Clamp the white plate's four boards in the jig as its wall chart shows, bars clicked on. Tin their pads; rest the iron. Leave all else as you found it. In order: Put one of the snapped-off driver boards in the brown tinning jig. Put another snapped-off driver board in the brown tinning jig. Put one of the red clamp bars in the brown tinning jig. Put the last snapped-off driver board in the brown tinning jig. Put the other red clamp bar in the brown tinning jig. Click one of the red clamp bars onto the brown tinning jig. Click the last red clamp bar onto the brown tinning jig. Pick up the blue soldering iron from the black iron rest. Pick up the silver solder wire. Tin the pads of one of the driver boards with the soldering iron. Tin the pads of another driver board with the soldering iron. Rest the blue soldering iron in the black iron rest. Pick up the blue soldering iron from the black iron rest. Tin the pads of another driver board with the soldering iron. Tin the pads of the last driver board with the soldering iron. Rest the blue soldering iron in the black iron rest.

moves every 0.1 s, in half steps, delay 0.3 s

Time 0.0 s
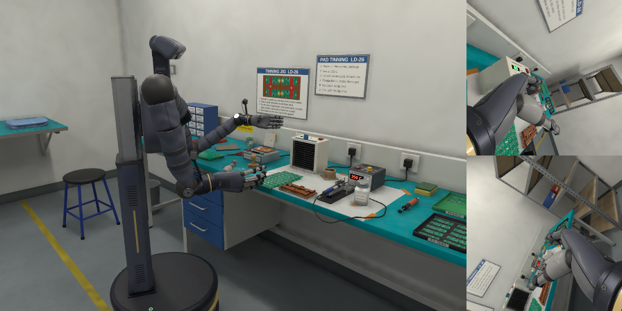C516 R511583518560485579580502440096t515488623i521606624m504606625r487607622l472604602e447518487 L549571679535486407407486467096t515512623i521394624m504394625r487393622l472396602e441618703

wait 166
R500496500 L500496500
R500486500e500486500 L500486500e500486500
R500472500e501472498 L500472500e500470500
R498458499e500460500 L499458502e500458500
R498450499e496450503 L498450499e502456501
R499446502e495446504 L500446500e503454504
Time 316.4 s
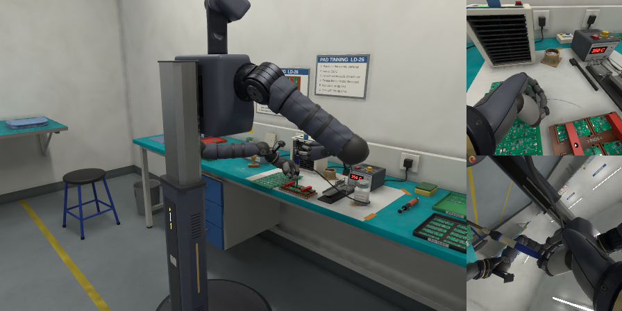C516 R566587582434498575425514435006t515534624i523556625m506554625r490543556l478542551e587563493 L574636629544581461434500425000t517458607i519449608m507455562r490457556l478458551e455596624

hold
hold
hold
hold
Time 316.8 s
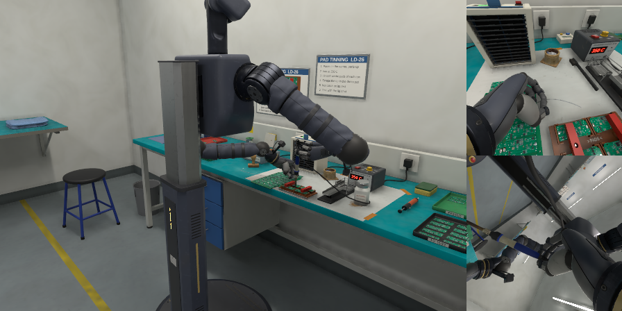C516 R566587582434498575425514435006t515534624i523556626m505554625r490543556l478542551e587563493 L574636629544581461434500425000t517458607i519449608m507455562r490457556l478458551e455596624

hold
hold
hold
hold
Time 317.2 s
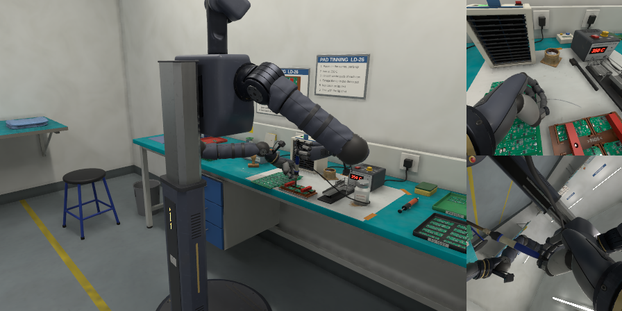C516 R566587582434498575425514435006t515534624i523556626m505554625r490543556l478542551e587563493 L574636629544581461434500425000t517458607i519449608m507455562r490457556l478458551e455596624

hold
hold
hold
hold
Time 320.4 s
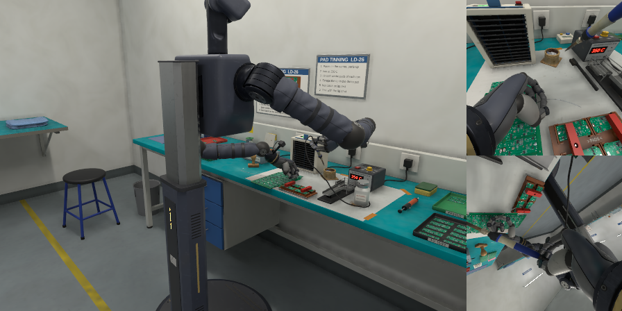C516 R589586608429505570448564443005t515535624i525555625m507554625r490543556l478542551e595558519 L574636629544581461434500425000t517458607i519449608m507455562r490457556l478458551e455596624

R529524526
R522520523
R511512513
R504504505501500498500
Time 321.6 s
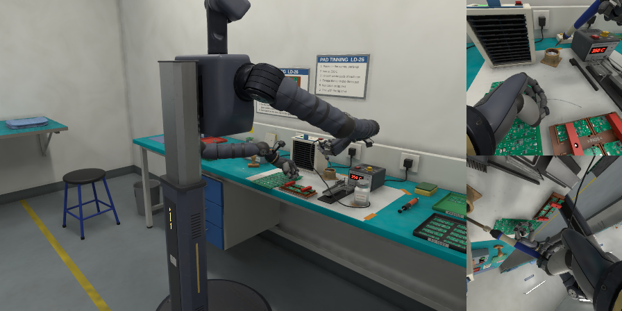C516 R599592619429507570454570446006t516534624i524556625m506554625r490543556l478542551e594554540 L574636629544581461434500425000t517458607i519449608m507455562r490457556l478458551e455596624

hold
hold
hold
R495514502
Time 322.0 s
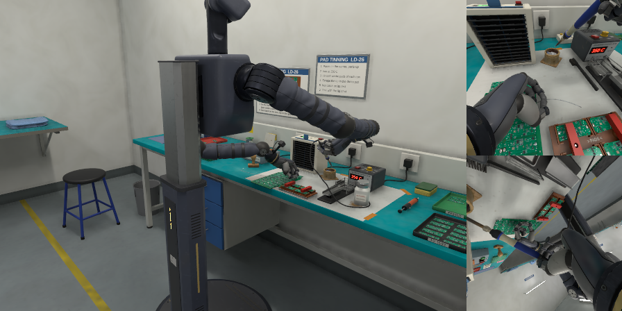C516 R599592619429507570454570446006t516534624i524556625m506554625r490543556l478542551e594554540 L574636629544581461434500425000t517458607i519449608m507455562r490457556l478458551e455596624

R492530503
R494534503
R498528504
R500522504
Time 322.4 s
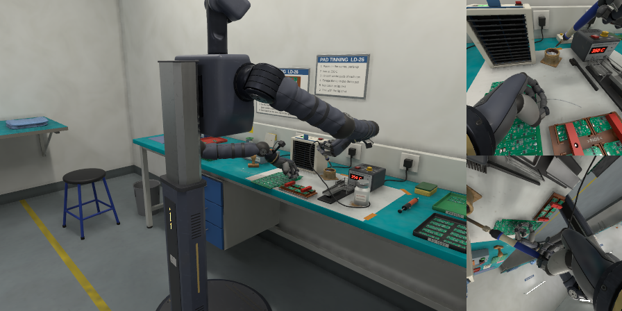C516 R598595619429507570454570446006t516534624i524556625m506554625r490543556l478542551e593554540 L574636629544581461434500425000t517458607i519449608m507455562r490457556l478458551e455596624

R500518504
R497512505
R495510504
R495506502
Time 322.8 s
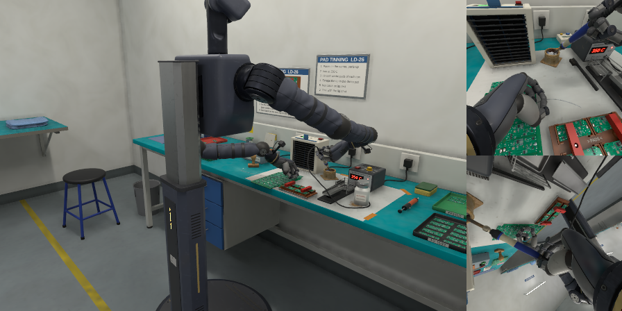C516 R598600620429506570453570446006t516534624i524556625m506554625r490543556l478542551e591555543 L574636629544581461434500425000t517458607i519449608m507455562r490457556l478458551e455596624

R497502496
R502498488
R504498484
R499500493i498493498m499494497
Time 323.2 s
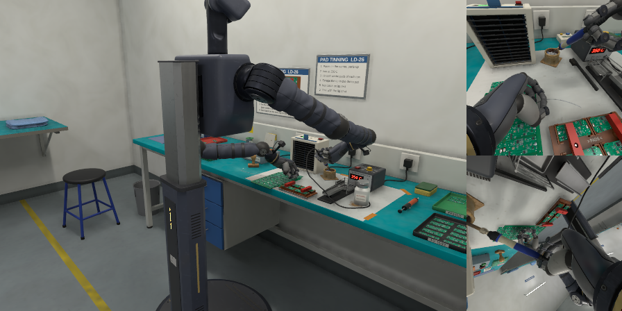C516 R597602621429507570454570446006t515534624i524555625m506555626r490543556l478542551e591556545 L574636629544581461434500425000t517458607i519449608m507455562r490457556l478458551e455596624

R493500505
R492500511
R495500509
R506498501
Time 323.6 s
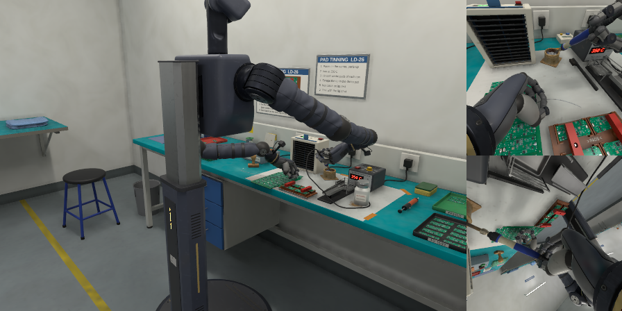C516 R597602619429507570454570446006t515534624i524555625m506555626r490543556l478542551e591556542 L574636629544581461434500425000t517458607i519449608m507455562r490457556l478458551e455596624

R512498495
R508500497
R501500503
R494500508
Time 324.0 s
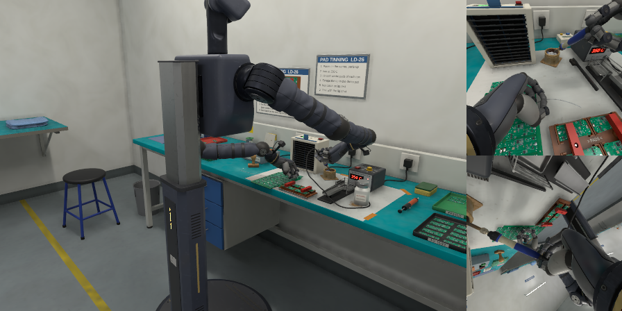C516 R598602620429507570454570446006t515534624i524555625m506555626r490543556l478542551e591556544 L574636629544581461434500425000t517458607i519449608m507455562r490457556l478458551e455596624

R490500511
R494500499
R502500488e506496480
R505500487
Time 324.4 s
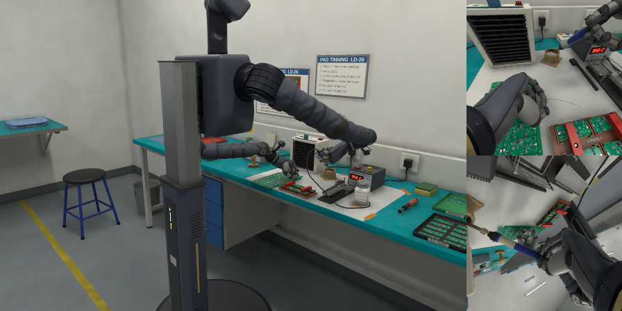C516 R597602621429507570454570446006t515534624i524555625m506555626r490543556l478542551e591556545 L574636629544581461434500425000t517458607i519449608m507455562r490457556l478458551e455596624

R504498493
R497492501
R495484504
R495478502
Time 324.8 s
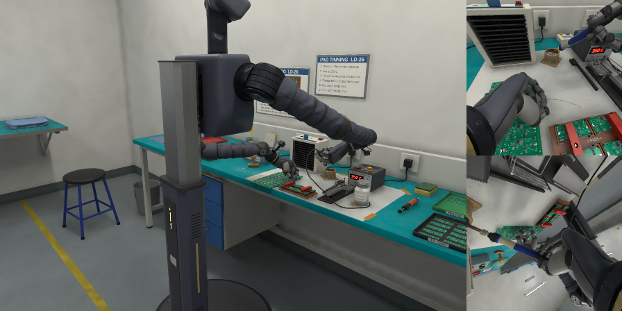C516 R598602619429507570454570446006t515534624i524555625m506554625r490543556l478542551e591555543 L574636629544581461434500425000t517458607i519449608m507455562r490457556l478458551e455596624

R496470495
R491460486
R484452478
R471452460498500504500
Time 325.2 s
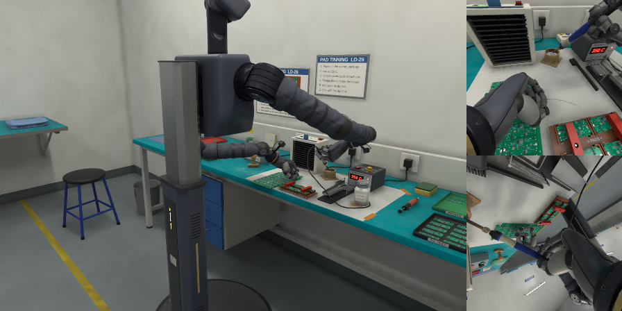C516 R597599619429507570454570446006t515534624i524556625m506554625r490543556l478542551e592555541 L574636629544581461434500425000t517458607i519449608m507455562r490457556l478458551e455596624

R459454445494502508500
R459456440484504521500t502515495i498492497m500494497
R463458442478504534500t503517494i498491496m500493496
R467460447474504541500t503519494i498490496m500492496
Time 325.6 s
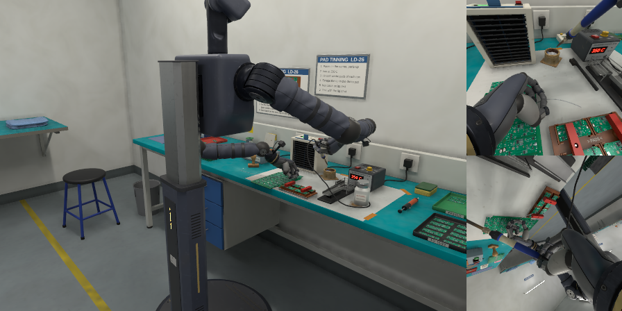C516 R592589613429507570452569445006t515534624i524556625m506554625r490543556l478542551e595556529 L574636629544581461434500425000t517458607i519449608m507455562r490457556l478458551e455596624

R470462450473506542500t503520493m499492496
R470462453473506542500
R470466455472506540500t502519493i497489496
R470486471480504530500
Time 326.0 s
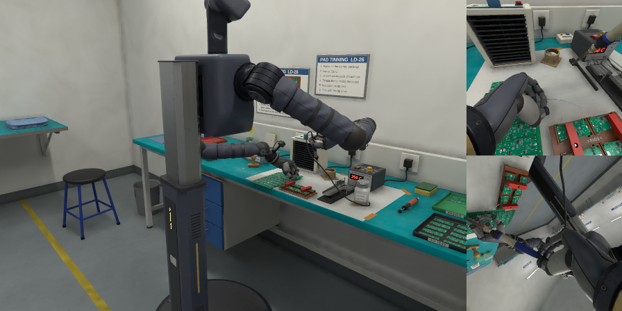C516 R584580601431503573436546438005t516535624i524556625m506554625r490543556l478542551e595558515 L574636629544581461434500425000t517458607i519449608m507455562r490457556l478458551e455596624

R471510491487502520500
R475526509494500511500t502516494i498491496m500494497
R481528515t502513496i499492497m501495498
R490518511
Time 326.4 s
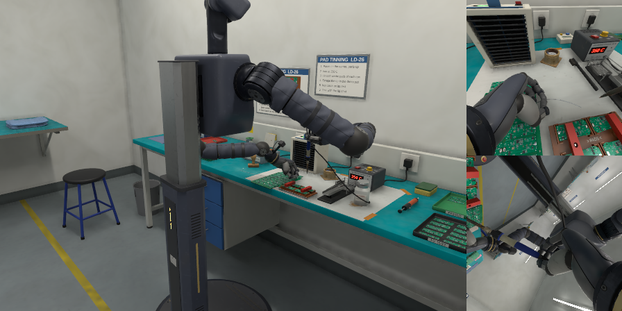C516 R578575594434499575426518436005t516535624i524556625m505554625r490543556l478542551e593560506 L574636629544581461434500425000t517458607i519449608m507455562r490457556l478458551e455596624

R495506504500500500500
Rm499494497
hold
hold
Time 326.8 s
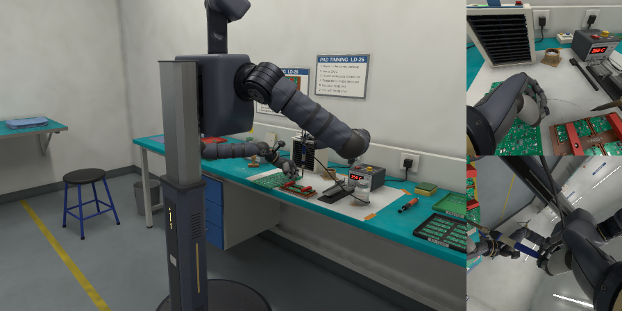C516 R575580596434498575425514435005t516534624i525555625m507554625r490543556l478542551e591563507 L574636629544581461434500425000t517458607i519449608m507455562r490457556l478458551e455596624

hold
hold
hold
hold
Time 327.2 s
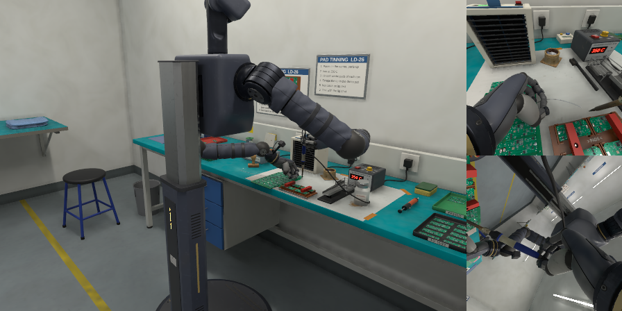C516 R575580596434498575425514435005t516534624i525555625m506554625r490543556l478542551e591563507 L574636629544581461434500425000t517458607i519449608m507455562r490457556l478458551e455596624

R489502512
R480504526
R480514526
R489520517
